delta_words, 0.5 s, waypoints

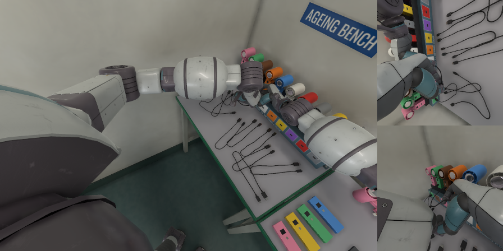R 326 607 594, -58 70 43, 49 -13 86, 23, tips 24 27 133, 25 87 135, 9 54 93. L 239 583 567, -28 70 66, -88 -46 10, 0, tips 22 -49 151, 24 -71 156, 9 -56 78. Base. Camera 743, 0 82 57, 100 0 0

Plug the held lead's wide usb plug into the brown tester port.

R left 1 down 1 cw 1 close 2t500501500i500498500m500500500 L left 30 up 30 away 10 tipaway 18 cw 33 tipleft 21t501488496i503518494m500500500 B500500499
